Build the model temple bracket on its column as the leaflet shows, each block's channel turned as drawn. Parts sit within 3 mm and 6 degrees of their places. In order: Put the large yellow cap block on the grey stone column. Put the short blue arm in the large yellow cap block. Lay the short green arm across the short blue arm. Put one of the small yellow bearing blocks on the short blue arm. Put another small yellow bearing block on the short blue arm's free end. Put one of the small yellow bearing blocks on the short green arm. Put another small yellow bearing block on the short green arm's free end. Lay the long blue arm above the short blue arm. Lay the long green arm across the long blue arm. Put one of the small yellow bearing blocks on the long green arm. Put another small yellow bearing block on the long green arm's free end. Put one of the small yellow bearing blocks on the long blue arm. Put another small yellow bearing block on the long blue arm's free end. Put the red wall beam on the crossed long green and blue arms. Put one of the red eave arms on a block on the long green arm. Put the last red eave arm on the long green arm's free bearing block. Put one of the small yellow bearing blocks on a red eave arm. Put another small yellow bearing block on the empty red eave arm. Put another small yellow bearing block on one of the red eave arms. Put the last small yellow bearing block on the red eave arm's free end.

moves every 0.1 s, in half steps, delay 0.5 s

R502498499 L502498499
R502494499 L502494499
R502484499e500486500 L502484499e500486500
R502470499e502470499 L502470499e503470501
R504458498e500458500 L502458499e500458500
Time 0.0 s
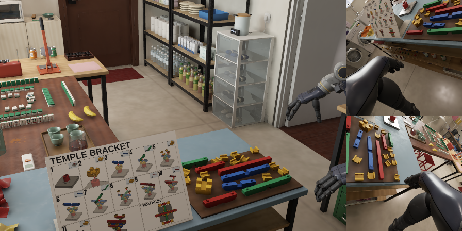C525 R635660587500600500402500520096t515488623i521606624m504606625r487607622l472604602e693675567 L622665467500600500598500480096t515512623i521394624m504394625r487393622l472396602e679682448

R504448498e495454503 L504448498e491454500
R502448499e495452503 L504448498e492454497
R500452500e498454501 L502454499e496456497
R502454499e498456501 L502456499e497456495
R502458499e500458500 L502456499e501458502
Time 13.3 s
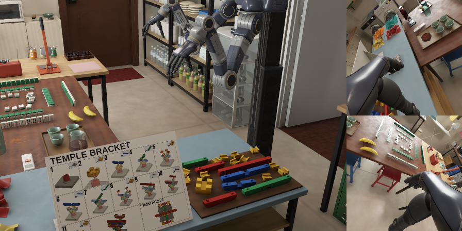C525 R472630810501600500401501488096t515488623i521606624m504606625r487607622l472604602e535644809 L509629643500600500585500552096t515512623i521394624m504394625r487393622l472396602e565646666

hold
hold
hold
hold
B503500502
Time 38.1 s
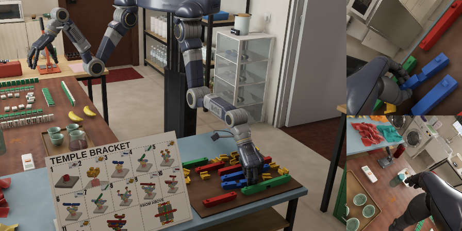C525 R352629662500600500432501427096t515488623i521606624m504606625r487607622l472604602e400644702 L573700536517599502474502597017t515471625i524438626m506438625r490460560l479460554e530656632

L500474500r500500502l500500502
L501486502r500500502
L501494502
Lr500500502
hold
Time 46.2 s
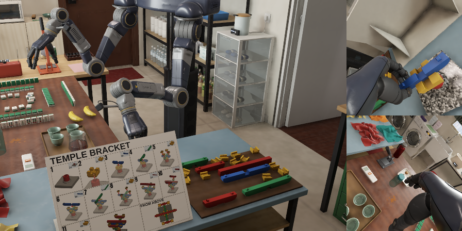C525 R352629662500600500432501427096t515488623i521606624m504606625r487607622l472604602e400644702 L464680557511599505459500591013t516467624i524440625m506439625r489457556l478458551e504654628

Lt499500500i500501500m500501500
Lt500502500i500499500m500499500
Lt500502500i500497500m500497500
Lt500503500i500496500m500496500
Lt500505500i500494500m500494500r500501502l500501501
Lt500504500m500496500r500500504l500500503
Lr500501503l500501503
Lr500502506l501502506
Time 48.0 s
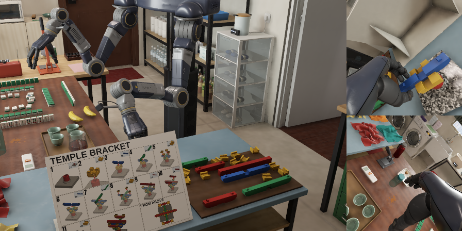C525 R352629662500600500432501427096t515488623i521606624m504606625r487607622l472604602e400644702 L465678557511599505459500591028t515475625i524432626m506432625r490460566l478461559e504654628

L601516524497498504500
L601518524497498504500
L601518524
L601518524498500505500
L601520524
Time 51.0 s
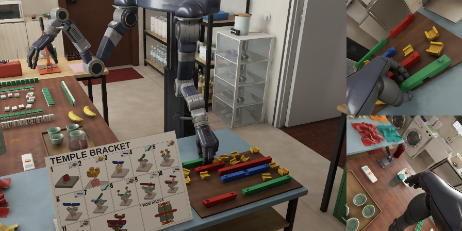C525 R352629662500600500432500427096t515488623i521606624m504606625r487607622l472604602e400644702 L533701573500600500458500591027t515474625i524432626m506432625r490460566l479461560e515661675

Lm500503500
Lt500492498i499506498m500502499l500500499
Lt501485495i498509497m500504497r500500497l500500497
Lt502480494i498510497m500506497
Lt502482494r500500497l501500497
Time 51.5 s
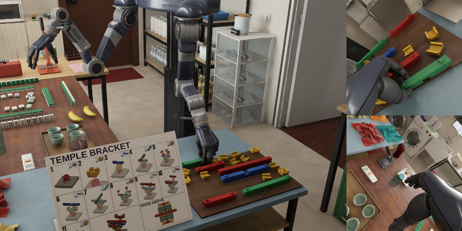C525 R352629662500600500432500427096t515488623i521606624m504606625r487607622l472604602e400644702 L533701573500600500458500591016t515470625i524439626m506439626r490460566l479461560e515661675

Lm499507497r500500497l501499498
Ll501499498
Lr500500497l500500498
L501496502l500500498
L498478501r500499497l500500498
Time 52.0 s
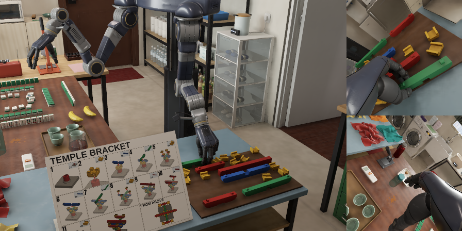C525 R352629662500600500432500427096t515488623i521606624m504606625r487607622l472604602e400644702 L533701573500600500458500591013t515468625i524440626m507439625r490460563l479460557e515661675

L496460500500502500500
L483448493500512500500i498511496r500499498l500499498
L466446485500522500500
L453450481500528500500
L445454478501534502500r500499499l500499499
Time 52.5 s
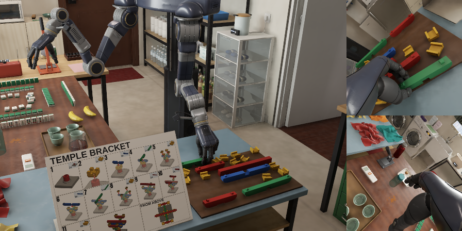C525 R352629662500600500432500427096t515488623i521606624m504606625r487607622l472604602e400644702 L533699573500600500458500591013t515467624i524440626m506439625r490460559l478460553e515661675

L440460478501536502500
L441464475500536500500
L442466477498536501500
L440468478499536503500
L440470478501536502500
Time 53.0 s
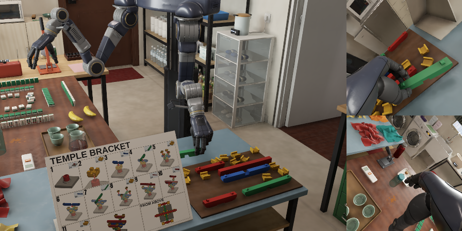C525 R352629662500600500432500427096t515488623i521606624m504606625r487607622l472604602e400644702 L521685568500600500482500598013t515468624i524440626m506439625r490458556l478458551e516662668

L441472475500536500500e508496447
L441474475498536501500
L444472476499536503500
L440472478499538503500
L440472478498536501500
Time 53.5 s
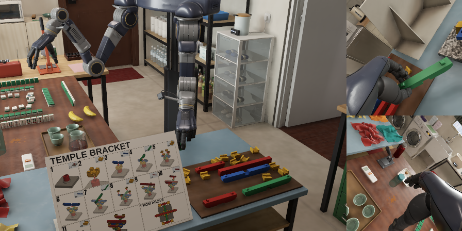C525 R352629662500600500432500427096t515488623i521606624m504606625r487607622l472604602e400644702 L506677562500600500512500599013t515468624i524440626m506439625r490458556l478458551e517662655

L440472478500536500500
L441474475500536500500
L441476475499536503500
L442478477499536503500
L440482478498536501500
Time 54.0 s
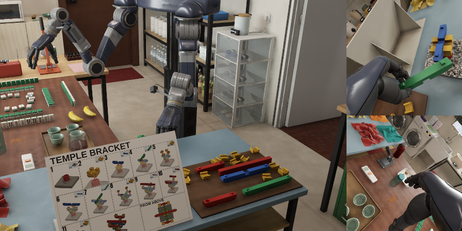C525 R352629662500600500432500427096t515488623i521606624m504606625r487607622l472604602e400644702 L489670555499600499546501589013t515468624i524440626m506439625r490458556l478458551e518660641

L440486478498536501500
L445494478499534503500
L448506481499532503500
L457522485498526501500
L468534489498520501500
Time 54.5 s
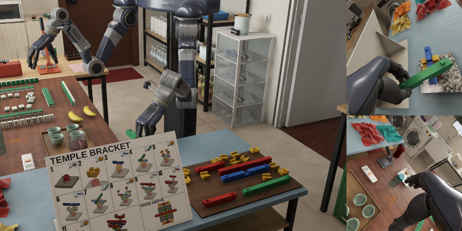C525 R352629662500600500432500427096t515488623i521606624m504606625r487607622l472604602e400644702 L473664547499600499574501568013t515468624i524440626m506439625r490458556l478458551e516654625

L484536494
L496530500498504501500t504483495r500499500
L499518503
hold
hold
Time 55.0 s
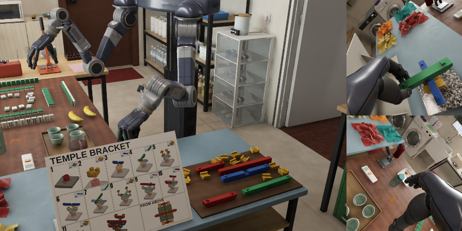C525 R352629662500600500432500427096t515488623i521606624m504606625r487607622l472604602e400644702 L460668542498600499589502545013t515468624i524440626m506439625r490458556l478458551e513648616

hold
L504502503503502507500
L506506504504504513500
L506508504497504517500
L506508504492502515500
L504508505494500510500
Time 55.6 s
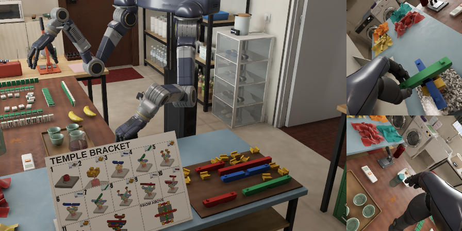C525 R352629662500600500432500427096t515488623i521606624m504606625r487607622l472604602e400644702 L459672542498600499590502543013t515468625i524440626m506440625r490457556l478458551e513649617

L502510504496500506500
L498510501
L501508502
L504502503
L506500504t502483494
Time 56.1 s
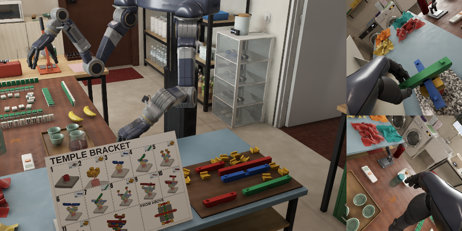C525 R352629662500600500432501427096t515488623i521606624m504606625r487607622l472604602e400644702 L459675542487599497590513541013t515468625i524440626m506440625r490457556l478458551e515652621

L504500505502500499500
L502502504505500497500
L500502500506500495500
L499502498505500493500
L496504497506500488500
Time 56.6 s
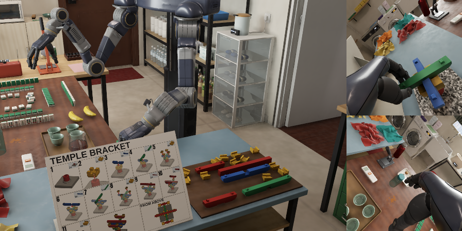C525 R352629662500600500432501427096t515488623i521606624m504606625r487607622l472604602e400644702 L459677542485599496590516541013t516468625i524440626m506440625r490457556l478458551e515652622

L495508498509500487500
L496508502506500490500
L499508503502500495500
L499504503501500497500
hold
